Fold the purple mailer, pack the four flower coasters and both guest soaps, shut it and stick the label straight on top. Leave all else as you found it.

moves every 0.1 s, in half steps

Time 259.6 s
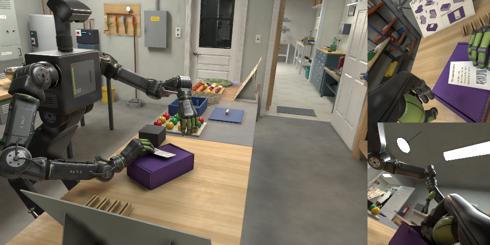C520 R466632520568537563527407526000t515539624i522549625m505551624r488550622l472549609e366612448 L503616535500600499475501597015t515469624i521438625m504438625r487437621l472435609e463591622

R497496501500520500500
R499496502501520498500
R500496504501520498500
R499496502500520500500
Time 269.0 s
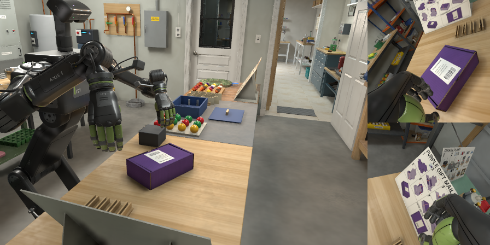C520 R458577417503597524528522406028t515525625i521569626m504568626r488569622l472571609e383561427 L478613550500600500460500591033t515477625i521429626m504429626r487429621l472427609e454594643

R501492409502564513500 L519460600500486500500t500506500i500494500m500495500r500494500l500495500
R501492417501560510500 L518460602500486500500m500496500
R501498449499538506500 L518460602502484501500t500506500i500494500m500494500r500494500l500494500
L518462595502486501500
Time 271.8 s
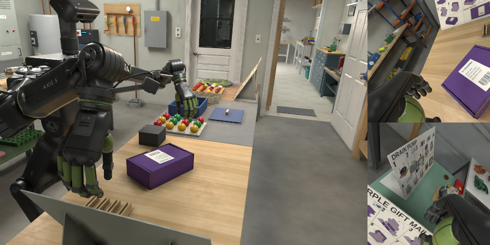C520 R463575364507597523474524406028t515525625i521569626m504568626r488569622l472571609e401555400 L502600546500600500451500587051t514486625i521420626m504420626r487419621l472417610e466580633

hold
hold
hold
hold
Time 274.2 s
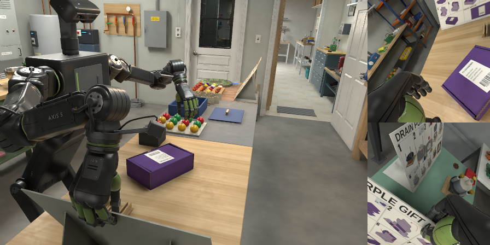C520 R467593364511594532470534411003t515538625i521555626m504555626r487556622l472558610e401563401 L502600545500600500451500587051t514486625i521420626m504420626r487419621l472417610e466581632

Rt500505500r500494499l500494500
Rt500502499m500498499r500492500l500493500
Rt501515495i499492497m501494499r500498499l501498499
Rt504529487i498485494m501490497r501496498l502497499
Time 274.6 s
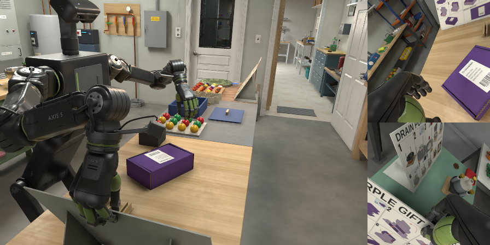C520 R467593365511594533470534411000t515538625i521552625m504553625r487552622l472554610e401563401 L502600545500600500451500587051t514486625i521420626m504420626r487419621l472417610e466581632

Rt505538479i498482491m501490495r501494497l502497499
Rt505535480r501495498l501498499
Rt505535481i499480491m500491495r501494498l501497499
hold
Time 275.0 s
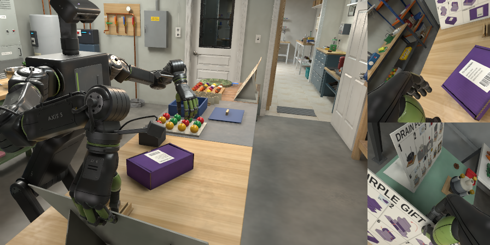C520 R467593365511594533470534411000t515541624i520552626m503552625r487552622l472553609e401563401 L503600545500600500451500587051t514486625i521420626m504420626r487419621l472417610e466581632

Ri499479490m501490495r501494497
hold
R497494501
hold
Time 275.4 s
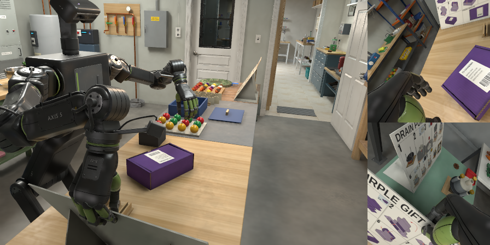C520 R467593364511594532470534411000t515540624i521552626m505552625r487551622l472552609e401563401 L502600545500600500451500587051t514486625i521420626m504420626r487419621l472417610e466581632

hold
hold
R505486519497500501500
R512474535495500501500
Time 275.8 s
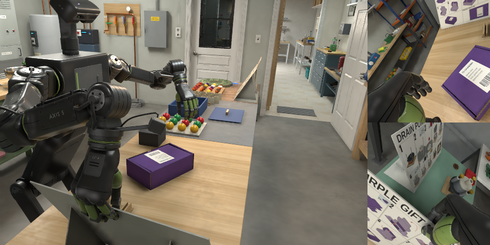C520 R467592365511594532470534411000t515540624i521552626m505552625r487551622l472552609e401563401 L502600545500600500451500587051t514486625i521420626m504420626r487419621l472417610e466581632

R515472544493500503500
R515474544495500504500e516486505
R516476547495500504500e512476503
R516474547493496503500e511472502
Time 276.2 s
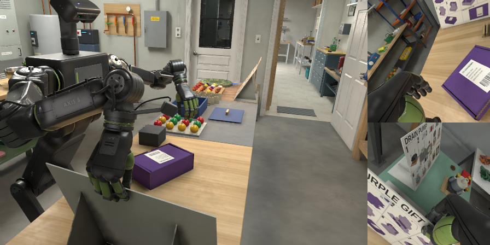C520 R471587376509596526470528409000t516540624i521552626m505551625r487550621l473551609e403561401 L503600545500600500451500587051t514486625i521420626m504420626r487419621l472417610e466580632

R512476547495488501500e503476499
R509478543497478501500t503534481r501497499l500499500e497478498
R506484541500468500500e490476494
R504488540502462501500e484476495 Le501500498
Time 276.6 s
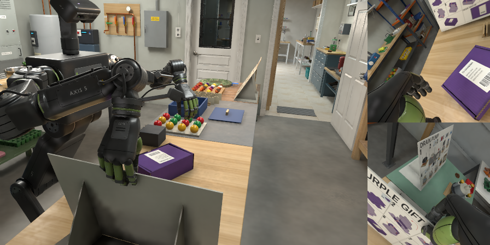C520 R473584384504597525484525405000t516540624i521552626m505551624r488549621l473550609e402555401 L503600545500600500451500587051t514486625i521420626m504420626r487419621l472417610e466580632

R503494534502462501500e484488495
R503494530500462500500e488496497
R504494528501462498500
R504496528503464499500
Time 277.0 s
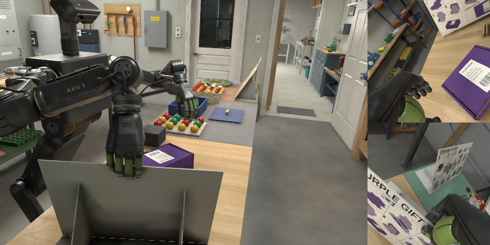C520 R474584390497597525512525404000t516540624i521552626m505551624r488550621l473550609e399554400 L502600545500600500451500587051t514486625i521420626m504420626r487419621l472417610e466581632

R507496527500462500500
R507496527500460500500
R508496526502462501500
R508496526500464500500
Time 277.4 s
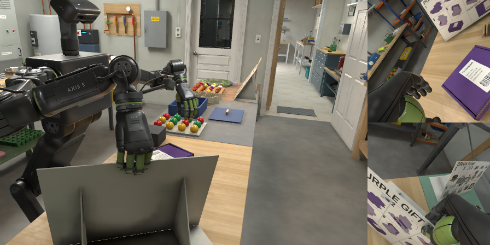C520 R476584396488597523541526413000t516540624i521552626m505551624r488550621l473550609e398555399 L503600545500600500451500587051t514486625i521420626m504420626r487419621l472417610e466581632

R510496527501464498500
R511496525501462498500
R510496522500462500500
R512496523500464500500
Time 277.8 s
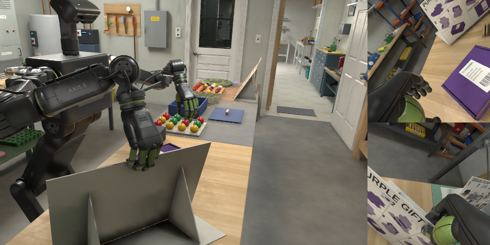C520 R479583401483597519564526428000t516540624i521552626m505551625r488550621l473550609e398555399 L502600545500600500451500587051t514486625i521420626m504420626r487419621l472417610e466581632

R513496524500464500500e510498503
R513496524500464500500e507496504
R514494523500464500500e510496503
R513496522500462500500
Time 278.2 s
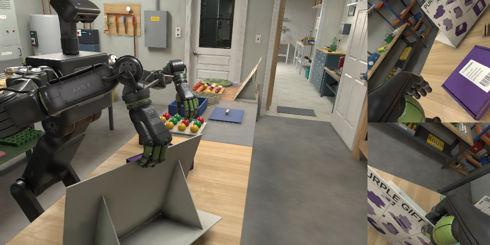C520 R481583405479597514580526445000t516540624i521552626m505551625r488550621l473550609e400555400 L503600545500600500451500587051t514486625i521420626m504420626r487419621l472417610e466581632

R513496522502462501500
R515496521503464499500
R515496521501464498500
R514496523498464499500
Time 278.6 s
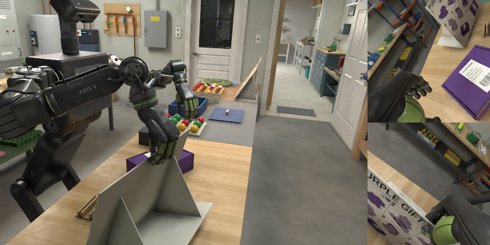C520 R485584410475597507593526473000t516540624i521552626m505551625r488550621l473550609e403555401 L503600545500600500451500587051t514486625i521420626m504420626r487419621l472417610e466580632

R514496523500464500500
R514496520500466500500
R509496512500478500500
hold
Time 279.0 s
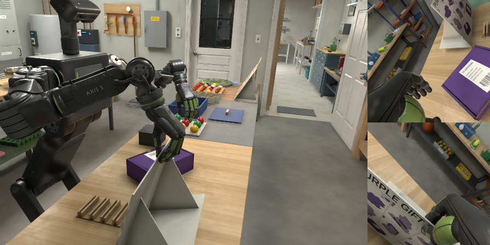C520 R488584413474597502596526492000t516540624i521552626m505551625r488550621l473550609e406556402 L503600545500600500451500587051t514486625i521420626m504420626r487419621l472417610e466580632

hold
hold
hold
hold
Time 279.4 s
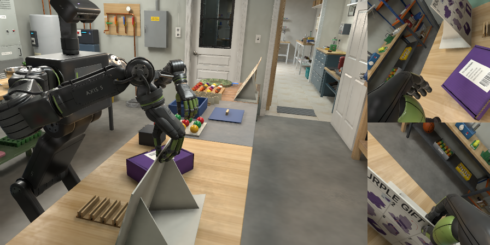C520 R488583413474597502596526492000t516540624i521552626m505551624r488550621l473550609e406556402 L502600545500600500451500587051t514486625i521420626m504420626r487419621l472417610e466580632

R497498501t502534482r500498499l500499500
hold
hold
hold
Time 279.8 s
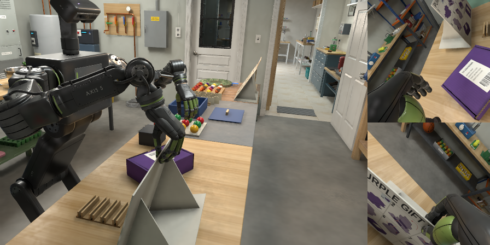C520 R488584413474597502596526492000t515540624i521552626m505551625r487550621l473549609e406556402 L503600545500600500451500587051t514486625i521420626m504420626r487419621l472417610e466580632

R488502509500498500500
R477508519
R473510521500496500500
R479510520499496502500
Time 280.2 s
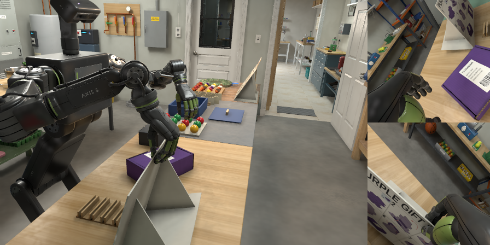C520 R484586416474597502596526494000t515540624i521552626m505551625r487550621l473549609e403557401 L502600545500600500451500587051t514486625i521420626m504420626r487419621l472417610e466580632

R500510512
R522510499500500504500
R534510495500500507500
R535510496500500507500
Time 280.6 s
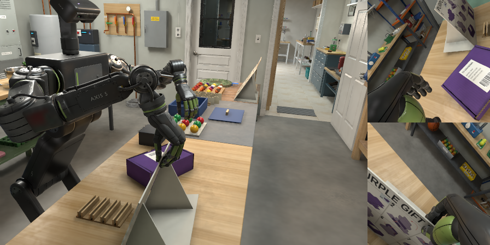C520 R488589416471596502596529495000t515540624i521552626m505551625r487550622l472549609e407558403 L503600545500600500451500587051t514486625i521420626m504420626r487419621l472417610e466580632

R533510496500500504500i498481491r501497499l501499500
R531512495500500504500e534496518
R531514495500500504500e537494520
R528514496500500504500i496483492l501498499
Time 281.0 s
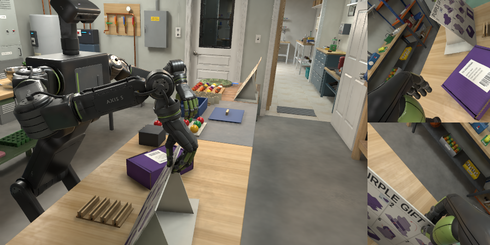C520 R496592415466594502594534495000t516540624i524552626m505551625r488550622l473550610e415557407 L502600545500600500451500587051t514486625i521420626m504420626r487419621l472417610e466581632

R517510499
hold
Rt500534482i494485493l500498499
hold
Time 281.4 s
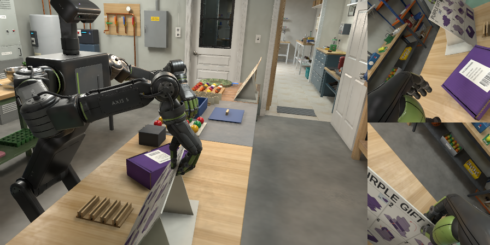C520 R498593415466594502594534495000t517540624i525552626m505551625r488550622l473550609e418557408 L503600545500600500451500587051t514486625i521420626m504420626r487419621l472417610e466580632

Rt499527488i495488495m500494497
Rt500509497i500496499m500498499r500499500l500499500
Rt501498500i502500500m500501500r500501500l501501500
R497498501t501497500i503502500m500503500r500503500l500503500
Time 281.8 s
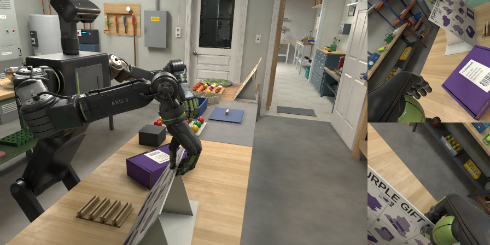C520 R498593415466594502594534495000t517538625i525553626m505552625r487551622l473551610e418557408 L503600545500600500451500587051t514486625i521420626m504420626r487419621l472417610e466580632

Rt500495500i502504499m500505500r500505500l500504500
Rt499485500i501517499m500516500r500517500l500517500
Rt498487500i498518498m500514500l499514500
Rt499492500i497512500r500510499l500510500
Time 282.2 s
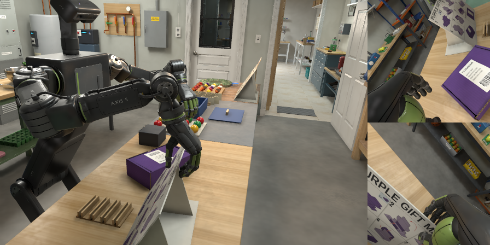C520 R497593415466594502594534495028t516525625i526569625m504567625r487566622l473566609e417558408 L502600545500600500451500587051t514486625i521420626m504420626r487419621l472417610e466580632

Ri497503500m500504500r500505499l499507500
Rt499500500i496499501
R500494500i497498500r500502500
R507476500i498499500
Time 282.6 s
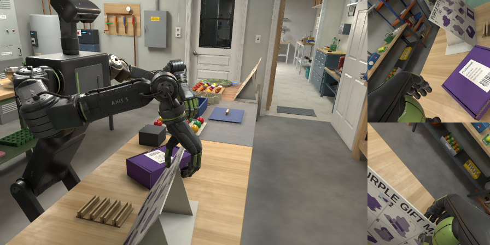C520 R498593415466594502594534495030t515524625i522570626m504569625r487569621l472571610e418557408 L503600545500600500451500587051t514486625i521420626m504420626r487419621l472417610e466581632

R515454498
R515440498
R509436501t500499500i500501500m500502500r500502500l500502500
R487436506498500499500
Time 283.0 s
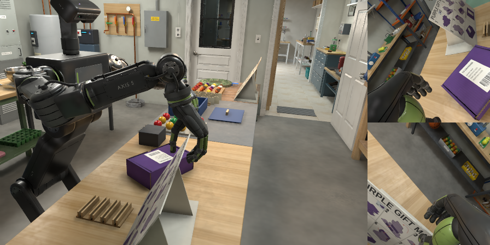C520 R501580415466594502594534495031t515524625i521569625m504570625r487570621l472572610e422552412 L503600545500600500451500587051t514486625i521420626m504420626r487419621l472417610e466580632

R465442512499500497500t500495500i500506500m500506500r500506500l500506500
R436460520500500493500t500494500i500506500l500506500
R415476528500500488500m500505500r500504500e423506453
R403486533500500488500t500492500i500507500m500507500r500507500l500507499
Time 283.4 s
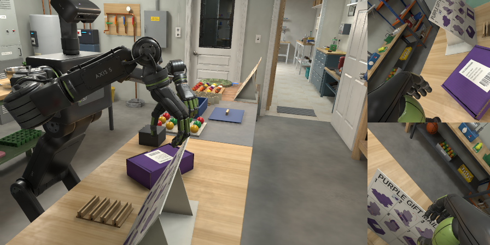C520 R487573420472596501596528495042t515518625i521575625m504576625r487576621l473578610e412550405 L503600545500600500451500587051t514486625i521420626m504420626r487419621l472417610e466580632

R402488534500500488500t500495500i500504500m500505500r500505500l500504500
R404490535500500488500t500491500i500509500m500509500r500510500l500509500
R406490536500500488500t500496500i500504500m500504500r500504500l500504500
R404488535502500489500t500490500i500510500m500510500r500510500l501507499
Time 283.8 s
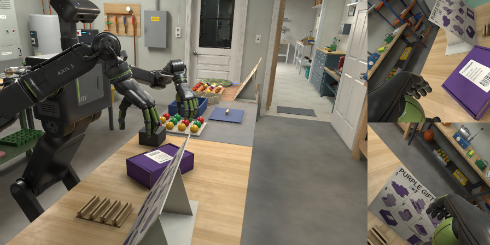C520 R467571427482598500598518494058t515510625i521583625m504584625r487584622l473586610e393553398 L503600545500600500451500587051t514486625i521420626m504420626r487419621l472417610e466581632

R409490534502500489500
R443494521
R479498508l499503499
hold
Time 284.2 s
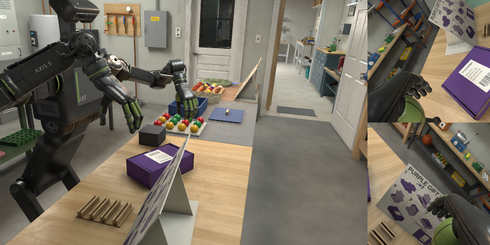C520 R457570431486599500599514494072t515503625i521590625m504591625r487591622l473592608e381553396 L502600545500600500451500587051t514486625i521420626m504420626r487419621l472417610e466581632

hold
R499498502
hold
R496496502
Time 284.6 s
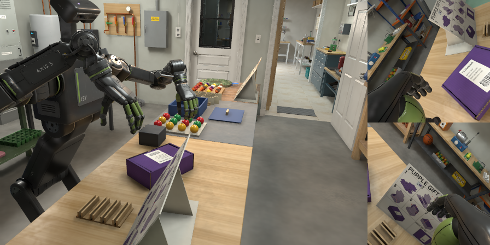C520 R457570431486599501599514495072t515503625i521590625m504591625r487591622l472593608e381553396 L503600545500600500451500587051t514486625i521420626m504420626r487419621l472417610e466581632

hold
R499496502
hold
hold
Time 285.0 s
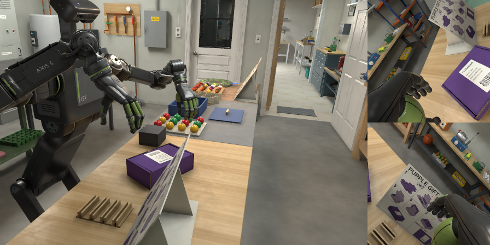C520 R457570431486599501599514495072t515503625i521590625m504591625r487591622l472593608e382553396 L503600545500600500451500587051t514486625i521420626m504420626r487419621l472417610e466581632

R497498501
hold
hold
hold
